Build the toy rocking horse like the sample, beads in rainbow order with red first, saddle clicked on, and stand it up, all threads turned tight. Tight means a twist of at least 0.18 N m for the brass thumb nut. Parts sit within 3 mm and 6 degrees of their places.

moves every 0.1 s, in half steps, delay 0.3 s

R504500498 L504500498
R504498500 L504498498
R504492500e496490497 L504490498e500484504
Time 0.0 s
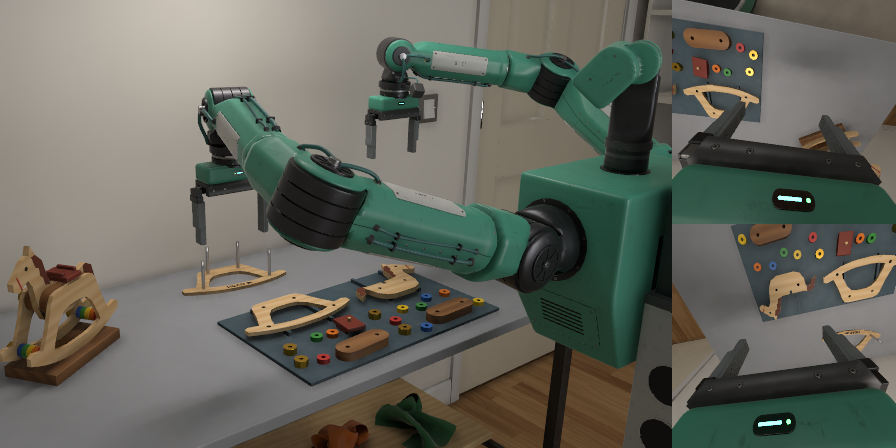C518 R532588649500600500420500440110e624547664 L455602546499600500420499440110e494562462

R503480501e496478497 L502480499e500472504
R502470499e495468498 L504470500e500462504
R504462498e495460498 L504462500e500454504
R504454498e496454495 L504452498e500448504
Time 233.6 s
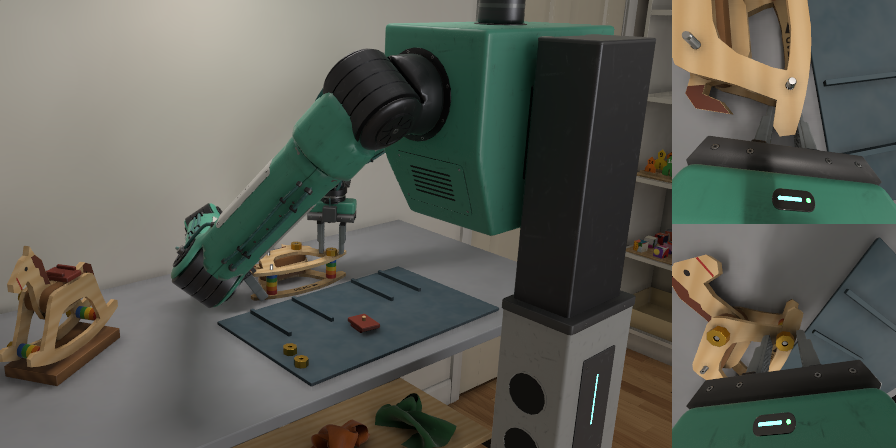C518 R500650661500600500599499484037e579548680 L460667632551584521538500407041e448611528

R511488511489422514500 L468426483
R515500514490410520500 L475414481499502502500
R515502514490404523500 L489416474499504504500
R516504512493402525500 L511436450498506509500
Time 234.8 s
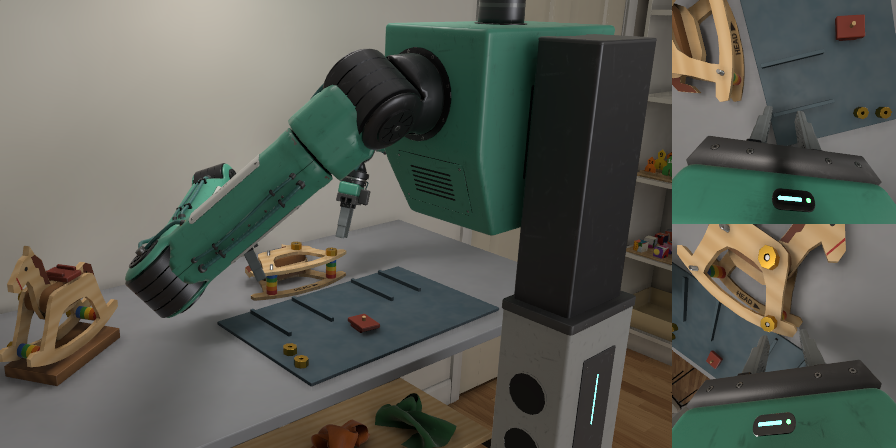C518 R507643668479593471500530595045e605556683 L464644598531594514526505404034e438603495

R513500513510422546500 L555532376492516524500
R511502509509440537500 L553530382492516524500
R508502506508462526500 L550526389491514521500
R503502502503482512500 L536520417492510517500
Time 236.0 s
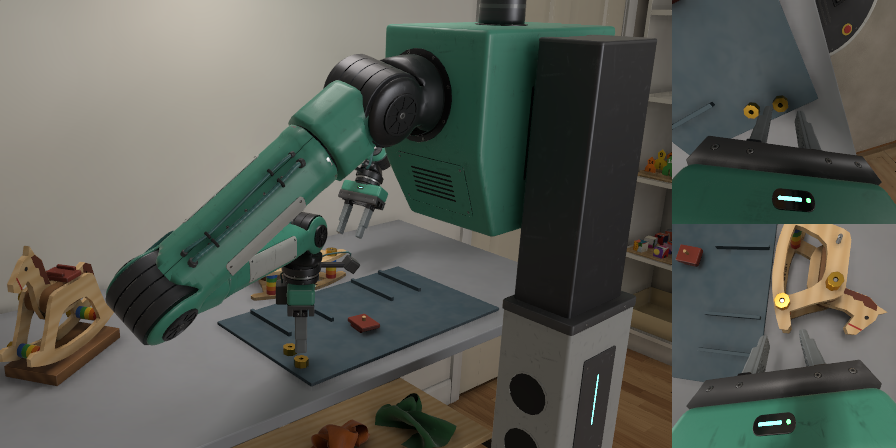C518 R511644673468583455419500559045e614566681 L485656550499600500503500400034e442597468

hold
hold
hold
L501504498
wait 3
L502506501500492500500
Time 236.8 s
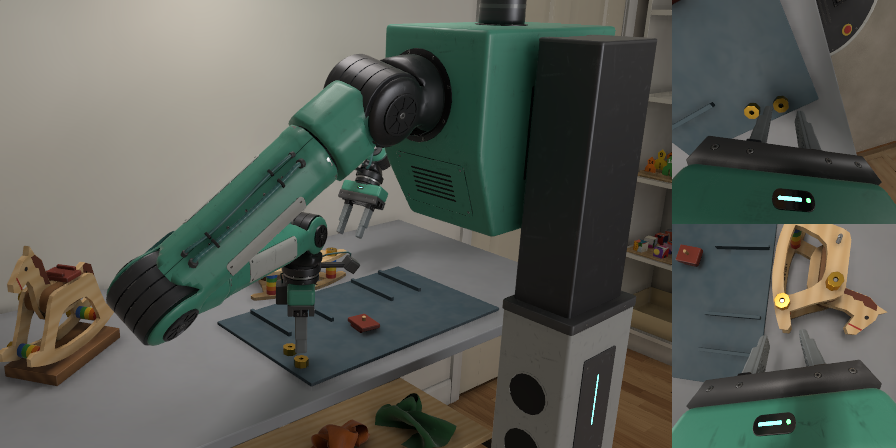C518 R511644673468583455419500559045e614566681 L485656550499600500503500400034e442597468

L500510503500482500500e501504506
L502518504500468500500
L501524506500460500500
L502530504500466500500
L502532501500476500500
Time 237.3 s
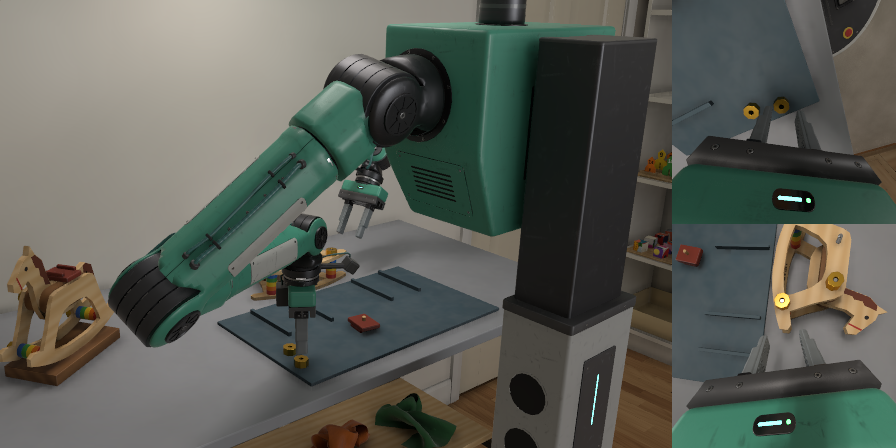C518 R511644673468584455419500559045e614566681 L485657551499600500512500401034e443599468

L502530501
L501528498500496500500
L501522498
L501516498
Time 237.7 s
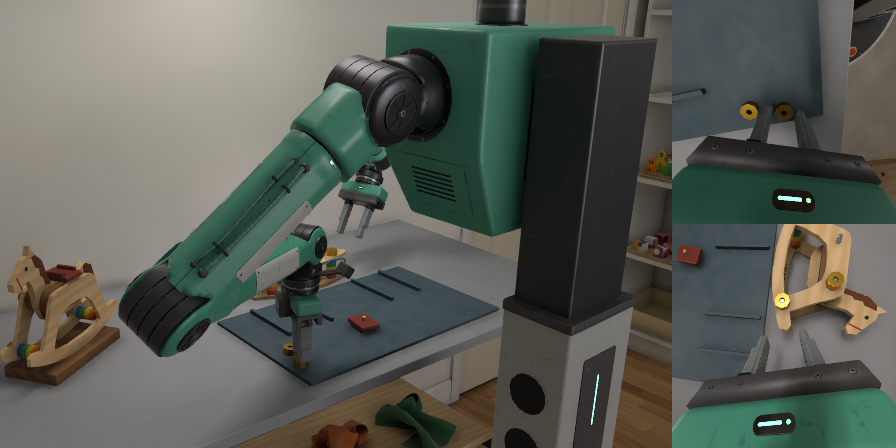C518 R511644673468583455419500559045e614566681 L485663552500600500533500406034e446602467

hold
L501508498
R500502500
hold
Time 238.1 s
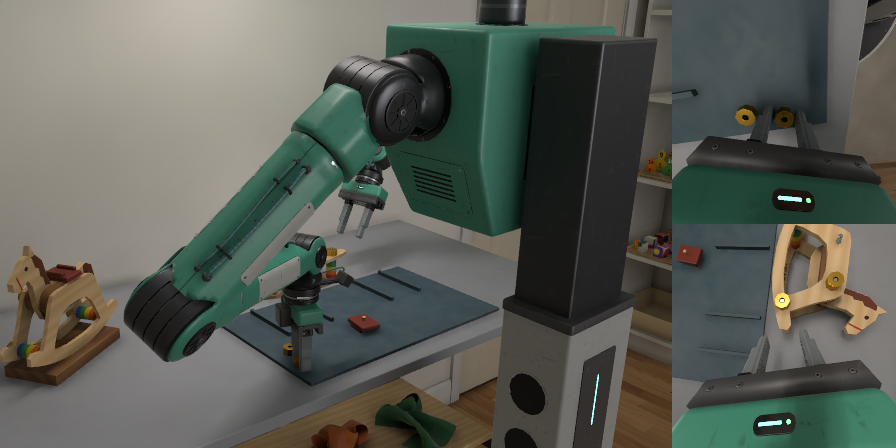C518 R511644672468584455419500559045e614566681 L485666552499600500534500406034e447603467

hold
L501504498
L501500498500500500481
hold
L501500498
hold
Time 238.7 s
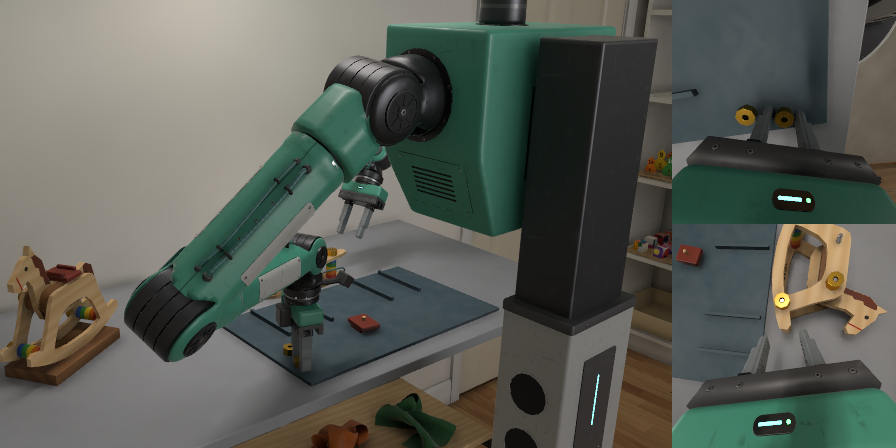C518 R511644673468583455419500559045e614566681 L485666552499600500534500406034e447603467

hold
hold
R500510497 L501488498
R499520494 L500474503
R496536492 L495460519500498500500
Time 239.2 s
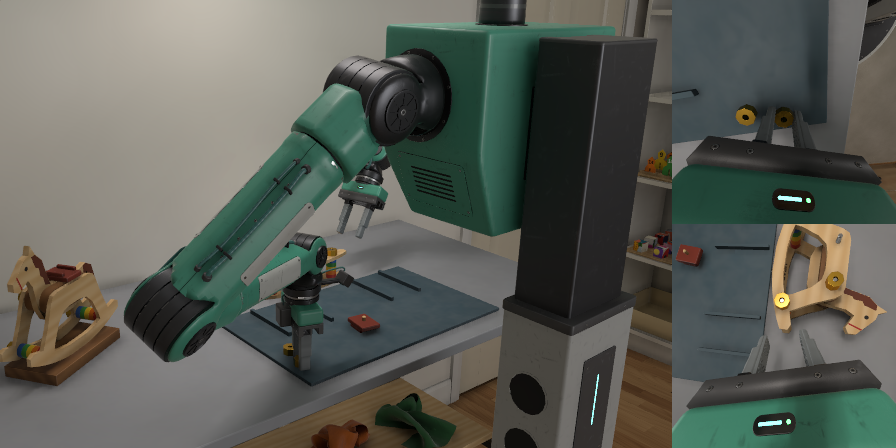C518 R511644673468583455419500559045e614566681 L485666552499600500534500406025e447603467

R494550491e481514495 L491452541500494500500
R491558488e475520493 L483458575500488500500e491526574
R488558483 L474468606500482500500e497538603
R486556479 L469474622500480500500e503542618
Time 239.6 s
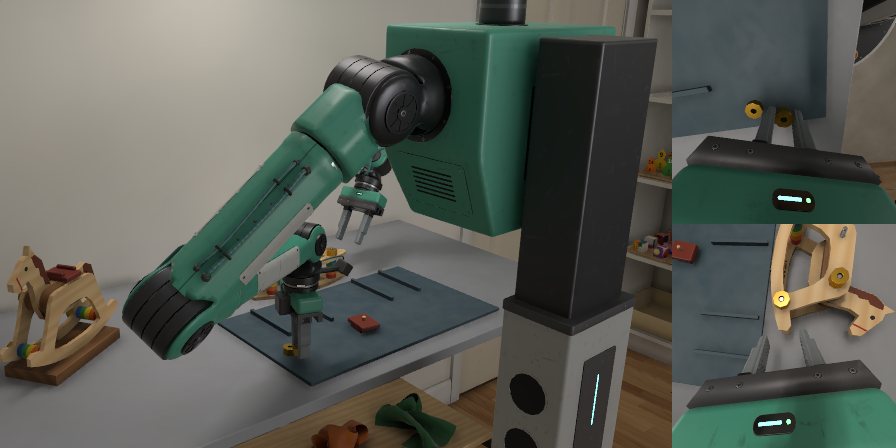C518 R510650671468583455419500559045e611569680 L484658556499600500536500407025e446604471

R485550476 L468476627500480500500e506536623
R487540477 L470478628502478501500e509526626
R489530481 L469476630502478501500e511516627
R494520488 L469476630502478501500e511506627
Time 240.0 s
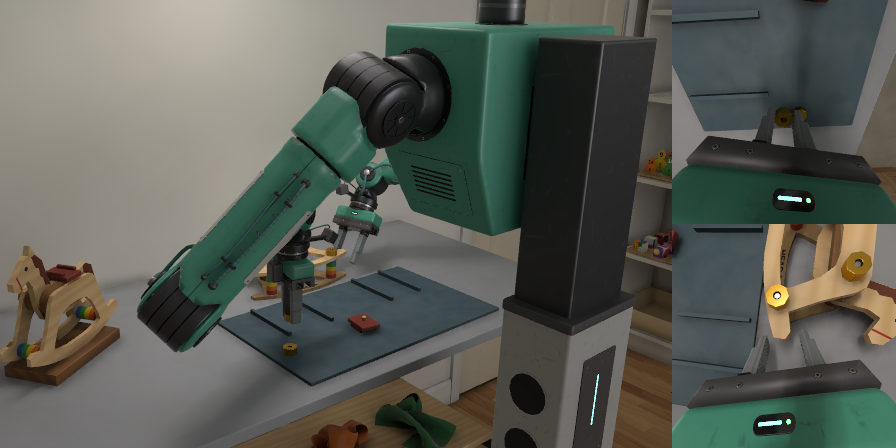C518 R507662668468583455419500559045e606575678 L478652580500600499548500412025e446612493

R498512493502500501482 L468478627502478501500e511498624
L467482628502478501500e515490622
R501502498500500500500 L467488631502478501500e518482622
L467494631503478502500e520474619
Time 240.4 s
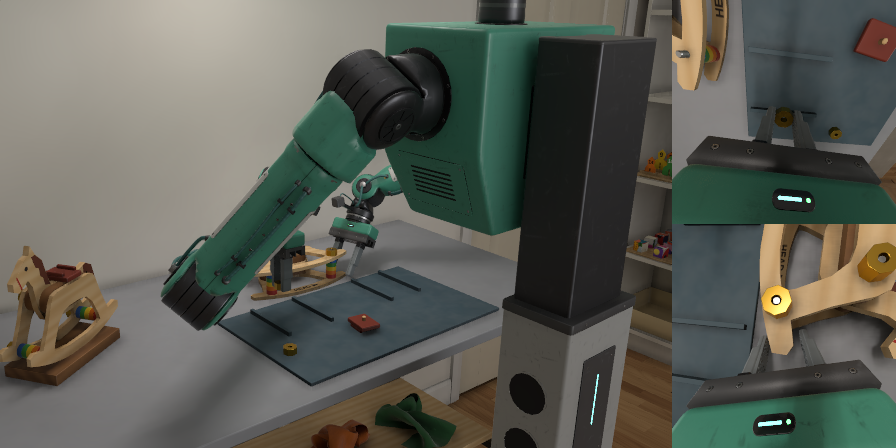C518 R505666665468584456419500559043e604577677 L471647607500600499562500421025e449614519

L467500628503478502500e524468617
L467504626502478501500e528460612
L468506617502480501500e530456606
L476504587503486502500e524460581
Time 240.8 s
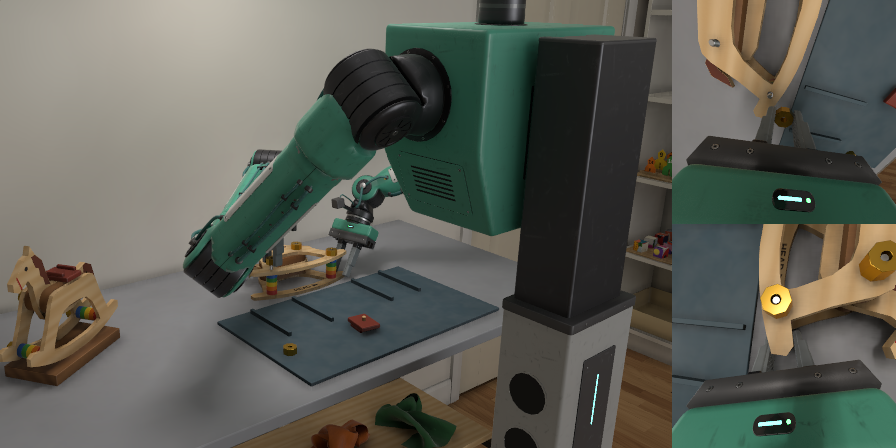C518 R505667665468583455419500559027e604578677 L465645634500600499573500432025e453609543

R500500497 L485504556503490502500
L491504526
hold
hold
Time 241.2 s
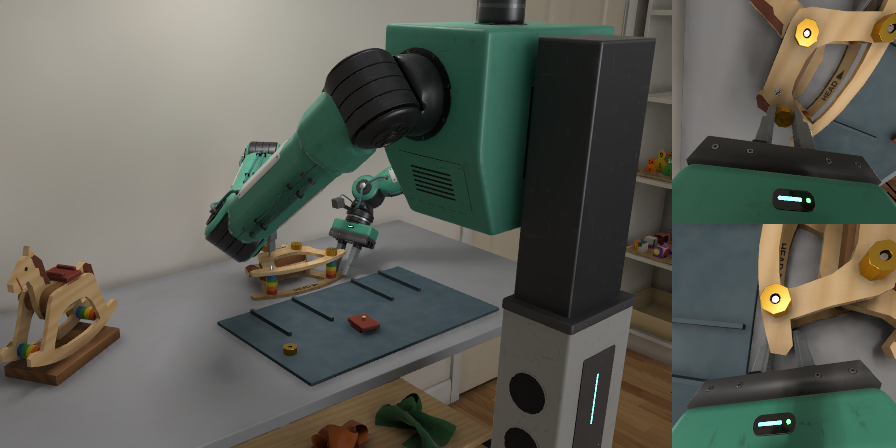C518 R505667665468583455419500559027e604577677 L460646654499600499580500441025e458602560

hold
hold
L500500497
hold
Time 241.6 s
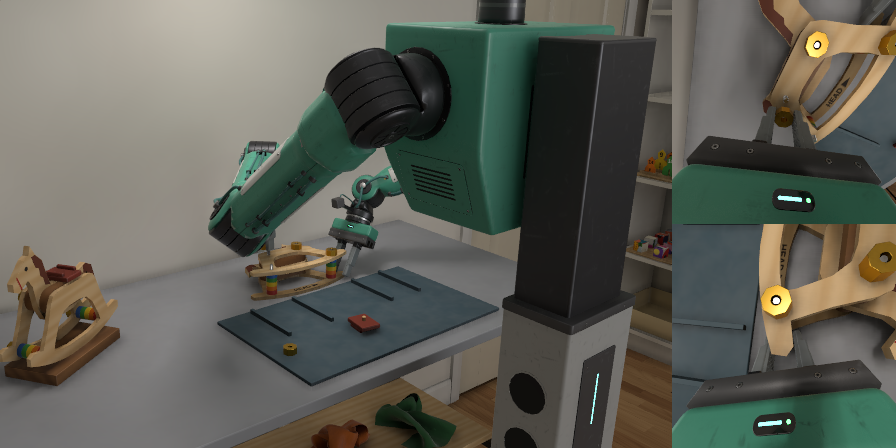C518 R505667665468583455419500559027e604577677 L459646655499600500581501441025e459601561

L498498496
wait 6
L501500498
L503500502
L507500508
L511500511
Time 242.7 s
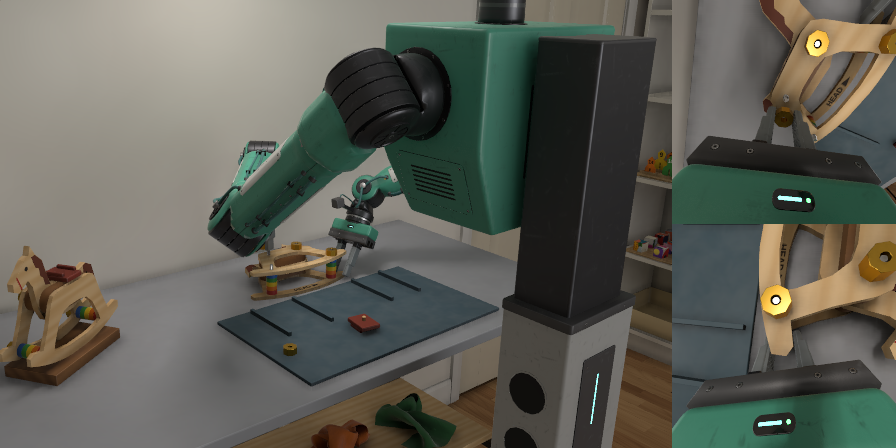C518 R505667665468583455419500559027e604577677 L459646654499600500581501441025e459601561

L513502513
L510504510
L505510506
L503516502
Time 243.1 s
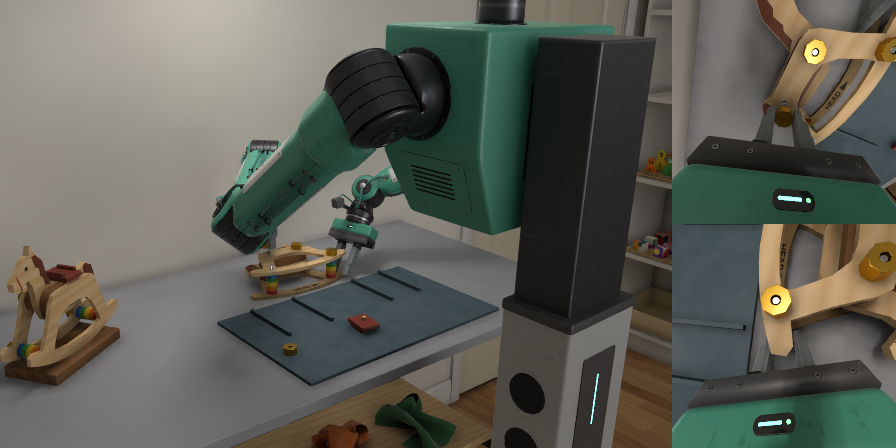C518 R505667665468583455419500559027e604577677 L461646657499600500581501441025e460600564

L501520498
L500520497
L500514497
L500508497
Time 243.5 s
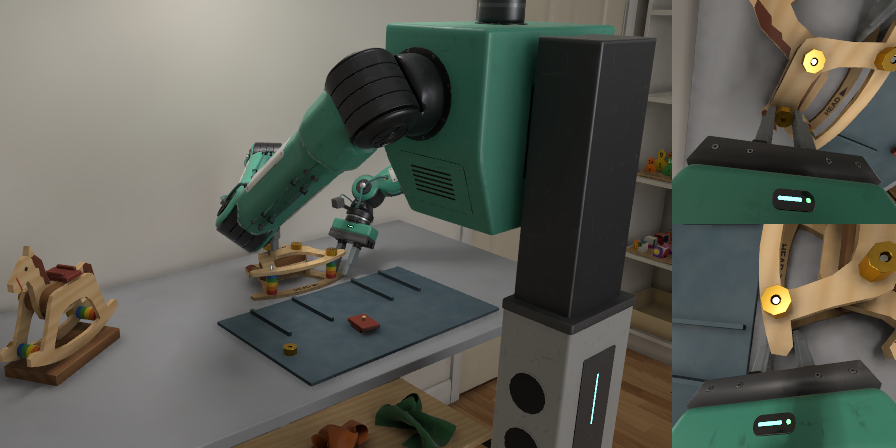C518 R505667665468583455419500559027e604577677 L462648658499600500581501441025e462600565

L500504497
hold
hold
L500504497500550500500
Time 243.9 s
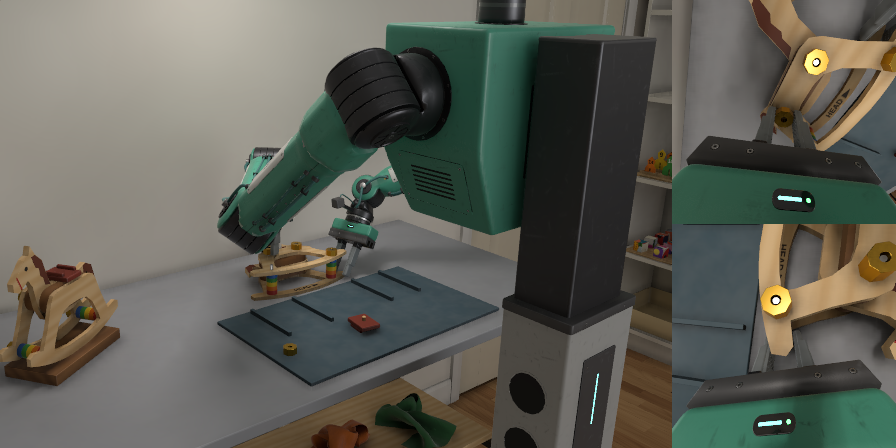C518 R505666665468583455419500559027e604577677 L462650658499600500581501441025e462601565

L500504497500598500500e474476505
L500504497500620500500
L500504497500618500500
L500504497500616500500
L500504497500616500500e475470506
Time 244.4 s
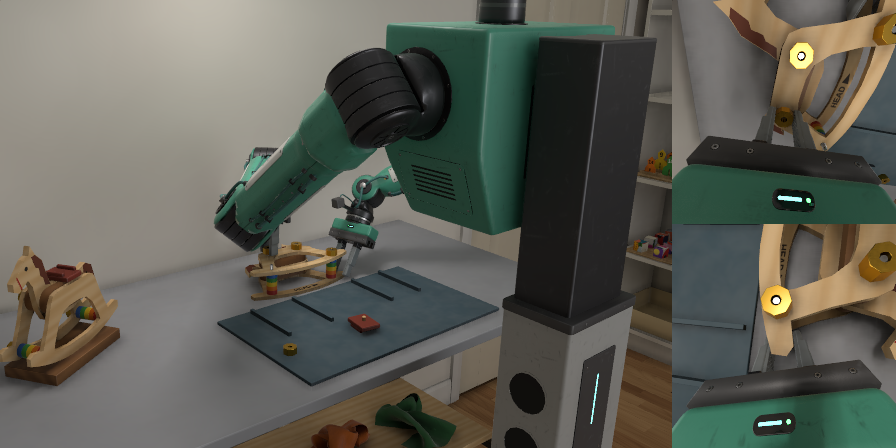C518 R505667665468583455419500559027e604578677 L462650658499600500548500412025e458598565

L500504497500616500500
L500504497500616500500
L500506497500616500500
L501506498500616500500e486472509
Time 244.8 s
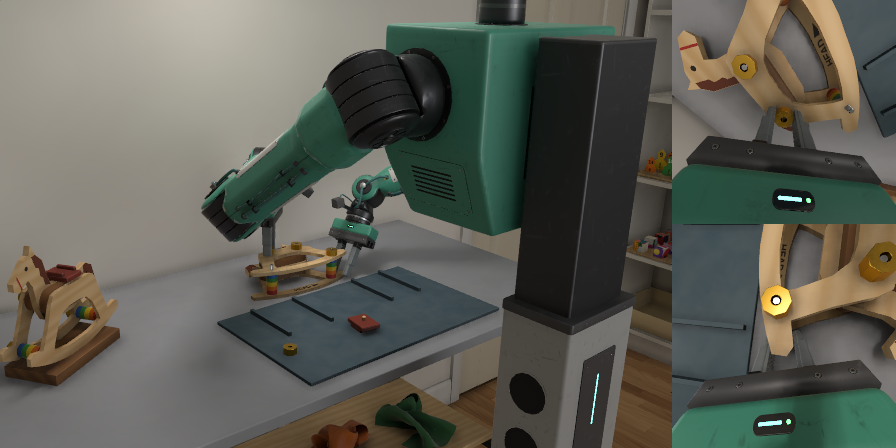C518 R505666665468583455419500559027e604578677 L462650658499600500467500406025e453593565

L501506498500616500500
L501506498500616500500
L501506498500616500500
L501506498500616500500e488474509
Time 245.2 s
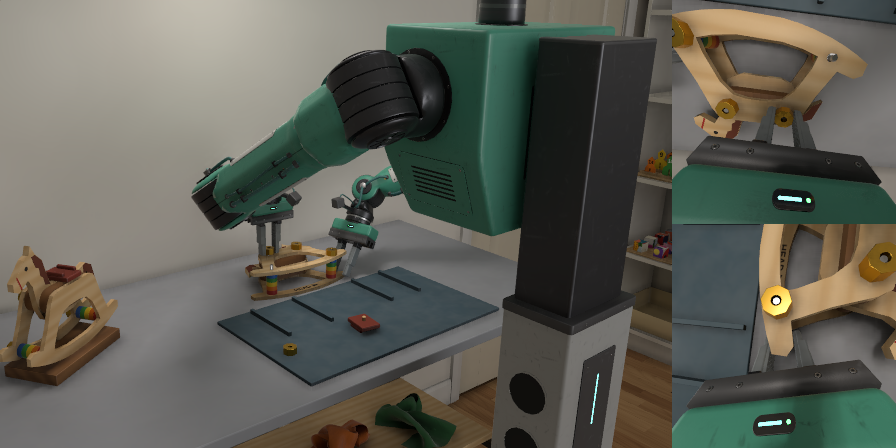C518 R505666665468584455419500559027e604577677 L462650658499600500408499461025e450588565

L501506498500616500500
L501506498500618500500
L502506497500618500500
L502506497500616500500
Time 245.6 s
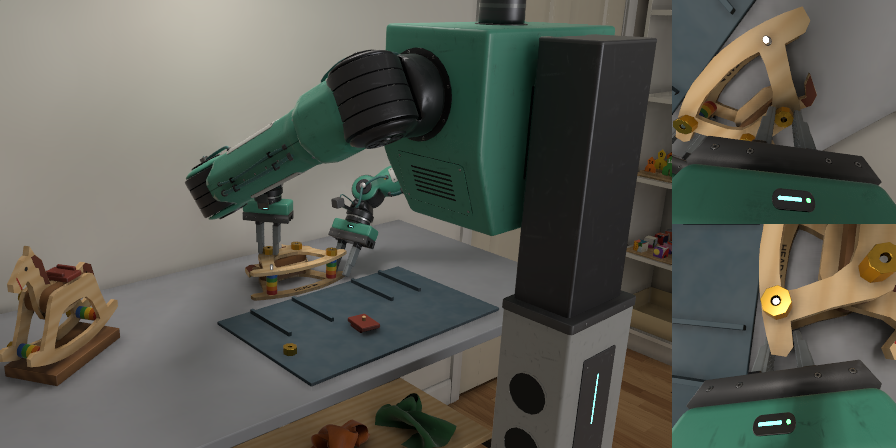C518 R505666665468583455419500559027e604578677 L462650658499600500409499542025e447584566

L502506497500616500500e494478508
L502506497500616500500
L504506495500616500500
L504506495500618500500
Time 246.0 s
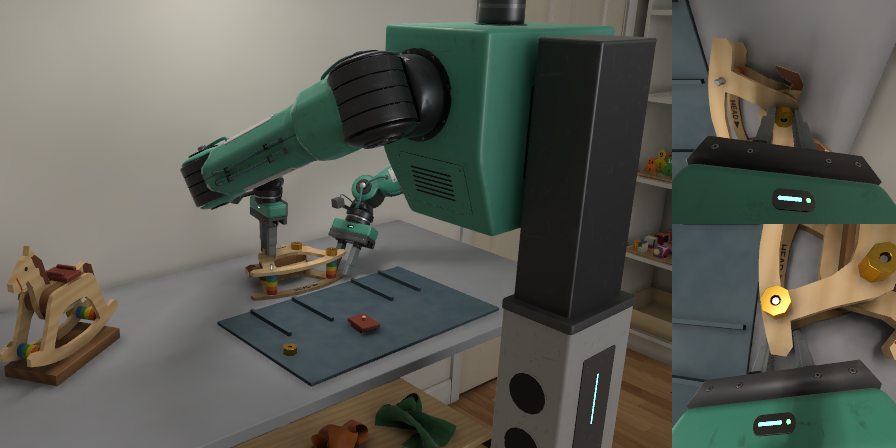C518 R505667665468583455419500559027e604577677 L462650658499600500470500596025e446580567

L504506495500616500500e495480506
L501506496500616500500
L501506496500616500500
L501506496500610500500
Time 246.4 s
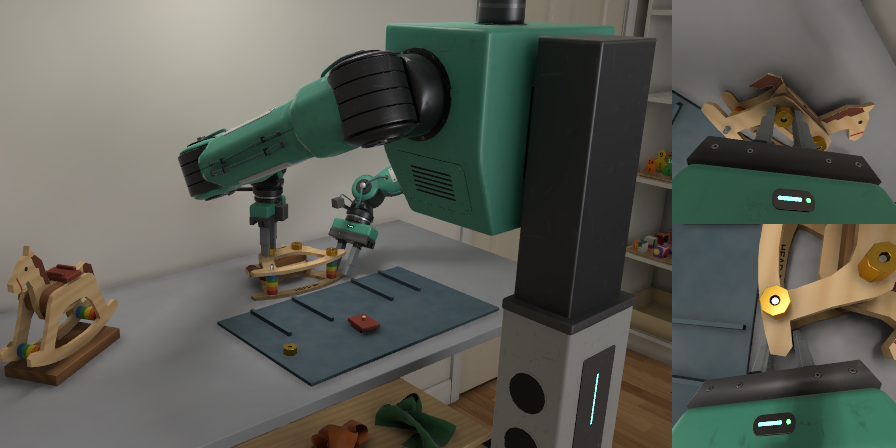C518 R505667665468583455419500559027e604577677 L462650658499600500551500586025e444577568

L501506496500570500500
L501506496500528500500
hold
hold
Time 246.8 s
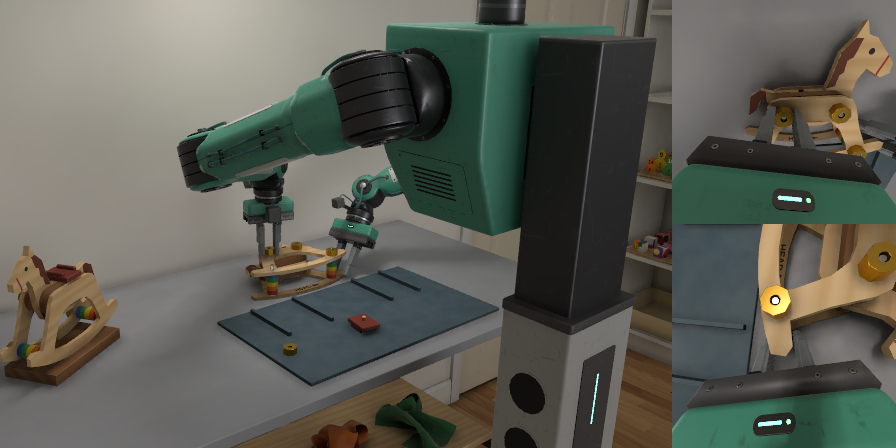C518 R505666665468583455419500559027e604577677 L462650659499600500597501525025e444574569

L501506496498452499510
L501506496500404500500e504506501
L501504496500380500500
L500498497500380500500
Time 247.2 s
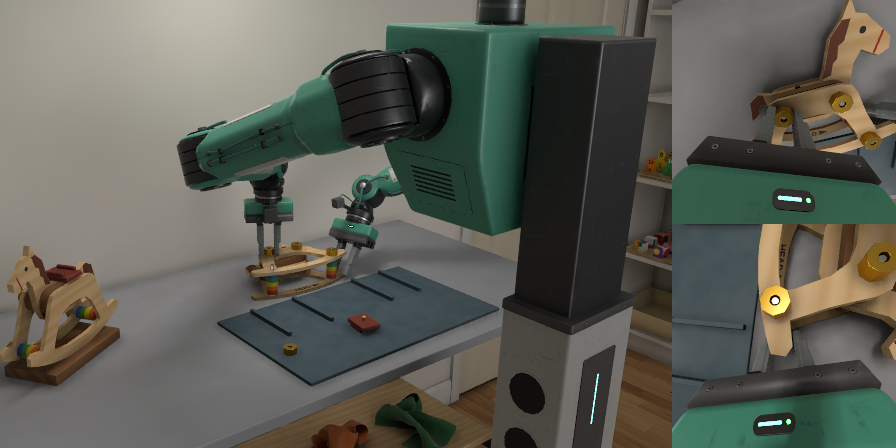C518 R505666665468583455419500559027e604577677 L462650659499600500598501522025e444575569

L500500497500380500500
L500502497499380502500
L501500498500380500500e507510500
L501500498500380500500
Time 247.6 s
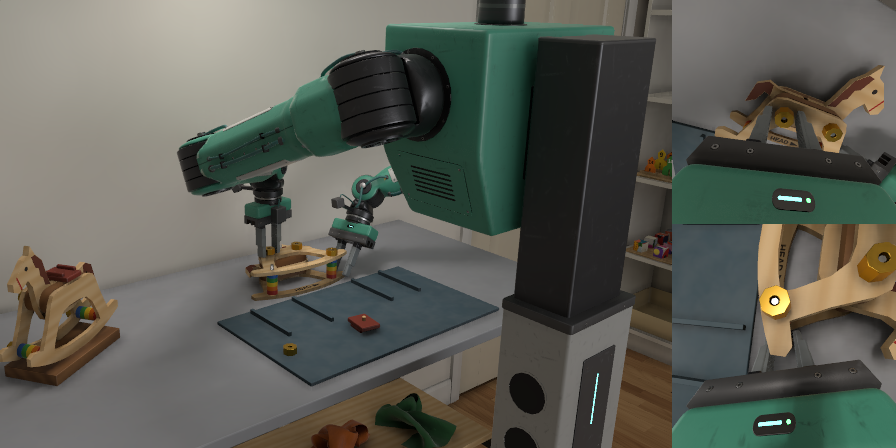C518 R505666665468583455419500559027e604577677 L462651658500600500549500587035e445578568

L500500497500380500500
L500502497500380500500
L500502497500380500500
L501500498499380502500
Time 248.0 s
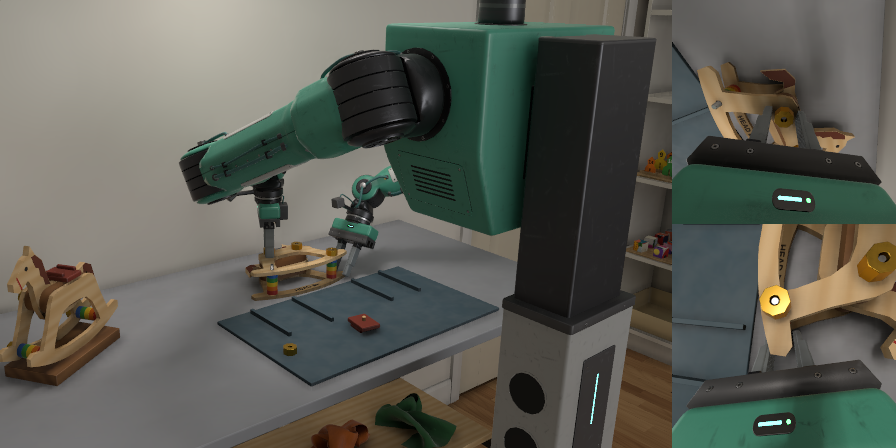C518 R505666665468583455419500559027e604577677 L462651658500600500465500594035e446581567

L501500498499380502500e512512501
L501500498500382500500
L500500497502382501500
L500502497500380500500
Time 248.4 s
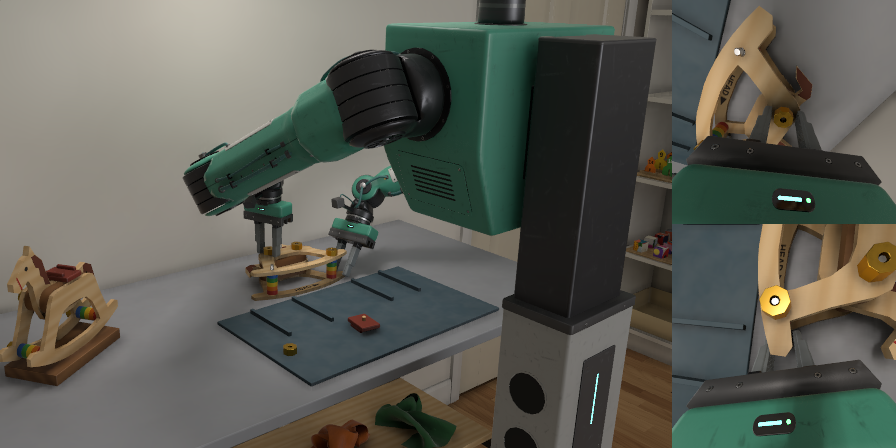C518 R505666665468583455419500559027e604577677 L462651658499600499406499534035e449586566

L501502498500380500500
L501502498500380500500e516516502
L501500498502380501500
L500500497500380500500
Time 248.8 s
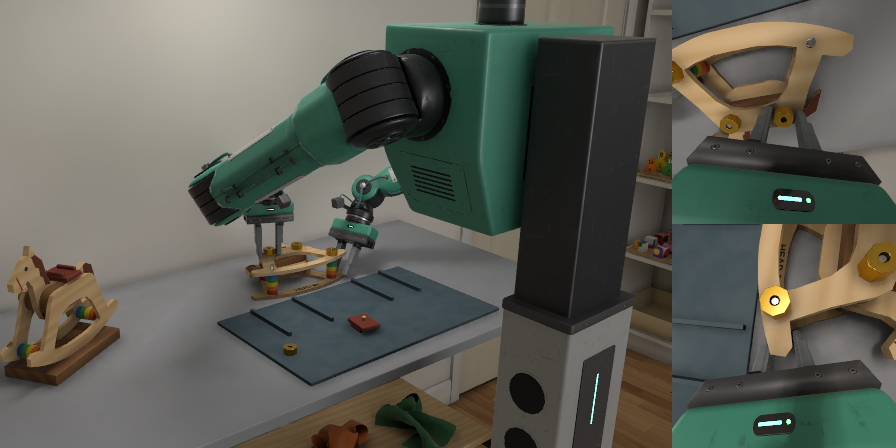C518 R505666665468583455419500559027e604577677 L462651658499600500413499451035e452591565

L500500497500380500500
L498500499500388500500e520514503
L500502497502428501500
L500502497502480501481
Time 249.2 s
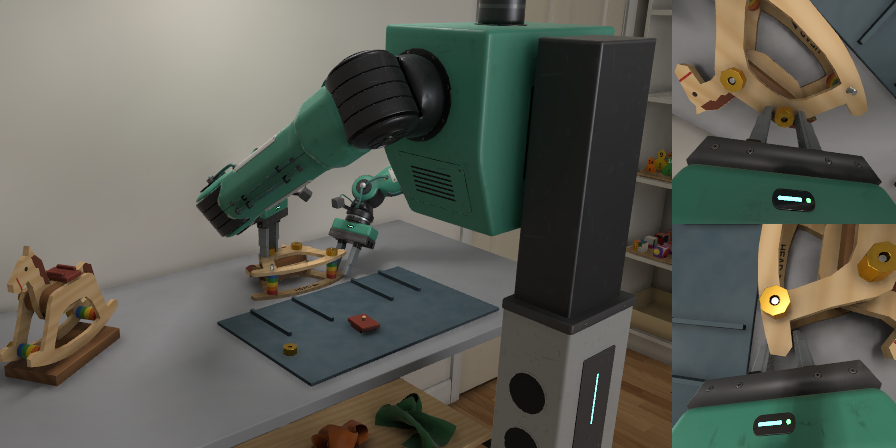C518 R505666665468583455419500559027e604577677 L462651658500600500481500402035e456595565

L501502498500544500500
L500500500500592500500
L500500497500616500500
L501500496500620500500e477468507
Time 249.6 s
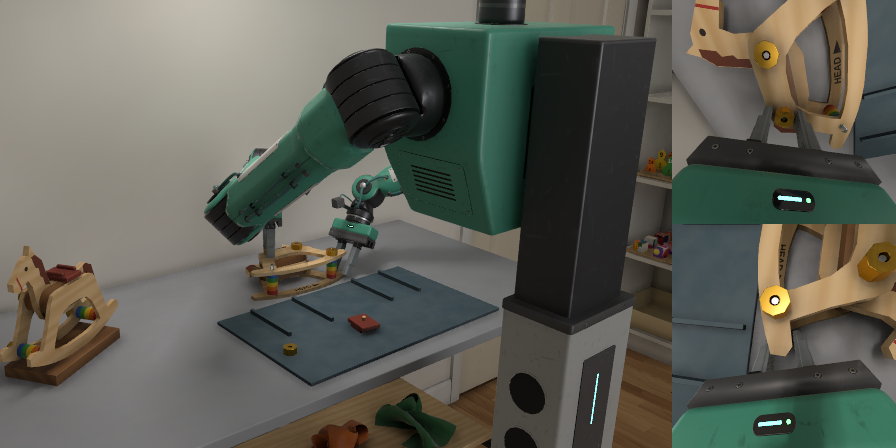C518 R505666665468583455419500559027e604577677 L462651658499600500521500402026e457597564

L501500496500620500500
L500500497500620500500
L500500497500620500500
L500500497500620500500
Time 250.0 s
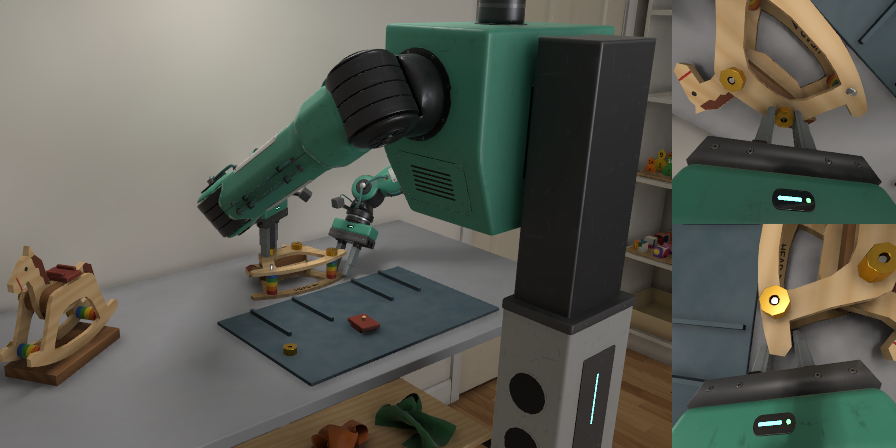C518 R505667665468583455419500559027e604577677 L462651658499600500450500413025e453593565

L500500497500620500500e486472509
L500500497500620500500
L501500496500620500500
L501500496500620500500
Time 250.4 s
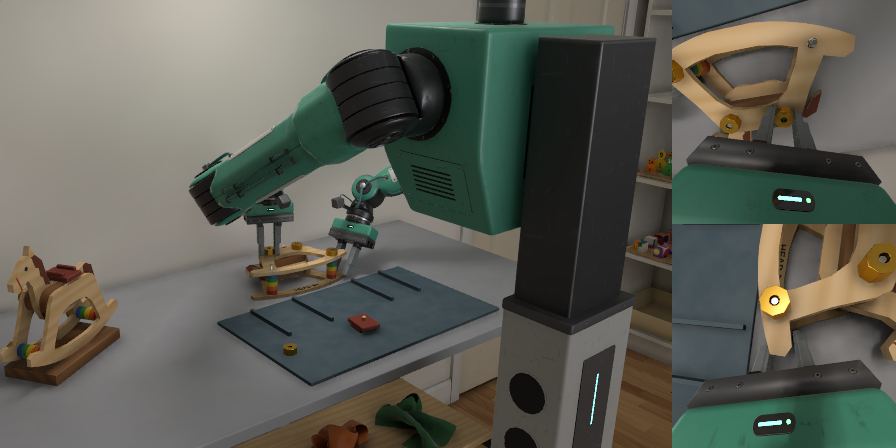C518 R505667665468583455419500559027e604577677 L462651658499600500400499492025e449587566

L501500496500620500500e490474510
L500500497500620500500
L500500497500620500500
L500500497500620500500
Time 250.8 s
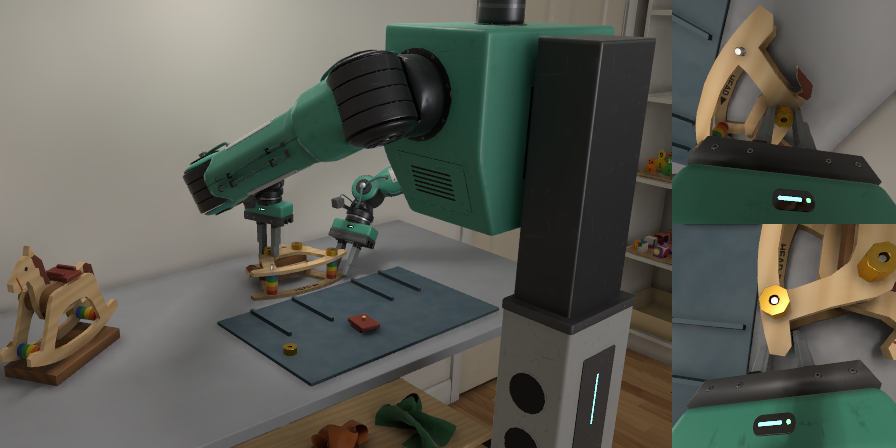C518 R505667665468583455419500559027e604577677 L462651658499600500422499563025e447584566

L500500497500620500500e496476509
L500500497500620500500
L500500497500620500500
L500500497500620500500
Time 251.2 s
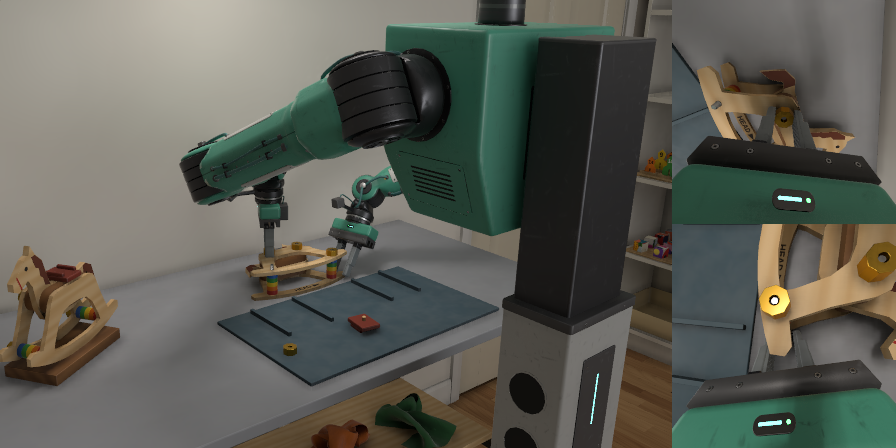C518 R505667665468583455419500559027e604577677 L462651658499600500507500600025e445579568

L500500497500620500500e496480509
L500500497500612500500
L500500497500572500500
L500500497500530500500
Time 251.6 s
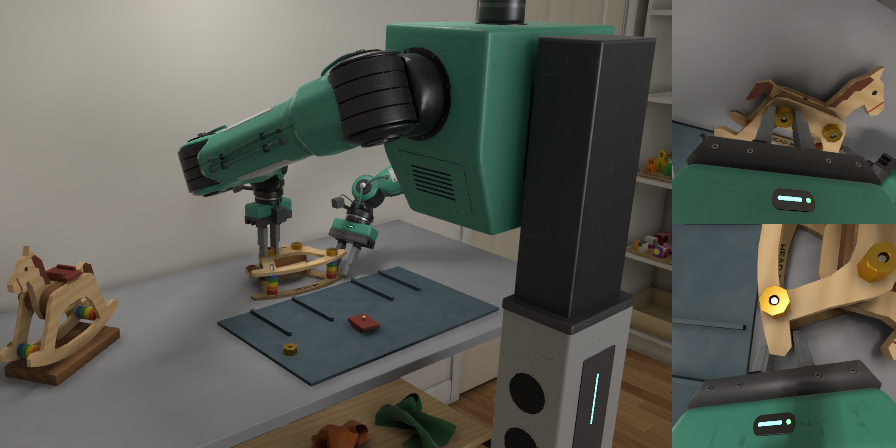C518 R505667665468583455419500559027e604577677 L462651658499600500581501559025e444575569

hold
hold
L500500497500452500510
L500500497500404500500
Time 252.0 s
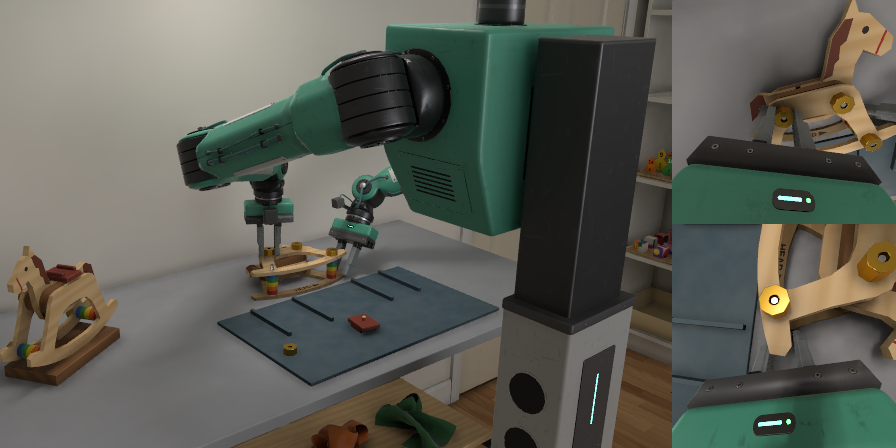C518 R505667665468583455419500559027e604577677 L462651658499600500598501520025e444574569

L500500497500380500500e507510500
L500500497500380500500
L502500497500380500500
L501502496500380500500
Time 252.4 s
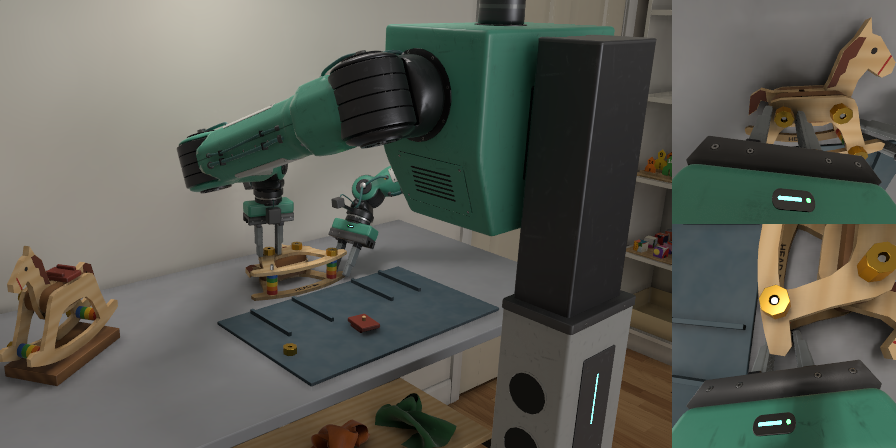C518 R505666665468583455419500559027e604577677 L462651658499600500581501559035e444576568

L501500498500380500500e507510500
L500502497500380500500
L500500500500380500500
L500500497500380500500
